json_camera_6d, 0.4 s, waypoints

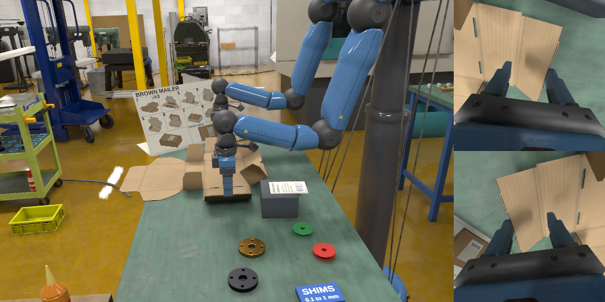R -21 -63 1588, 4 94 34, 4 34 -94, 61. L 2 116 1154, 3 90 43, 5 42 -90, 62. Base. Camera 616, -4 -92 -38
{"right": {"position": [-0.021, -0.063, 1.588], "rotation": [0.998, -0.049, 0.028, 0.043, 0.335, -0.941], "gripper": 0.061}, "left": {"position": [0.002, 0.116, 1.154], "rotation": [0.998, -0.053, 0.034, 0.054, 0.425, -0.904], "gripper": 0.062}, "base": [0.000, 0.000, 0.000]}

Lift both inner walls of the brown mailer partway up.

{"right": {"position": [-0.022, -0.071, 1.594], "rotation": [0.998, -0.051, 0.032, 0.042, 0.230, -0.972], "gripper": 0.060}, "left": {"position": [0.003, 0.115, 1.144], "rotation": [0.998, -0.046, 0.038, 0.057, 0.525, -0.849], "gripper": 0.060}, "base": [0.000, 0.000, 0.000]}
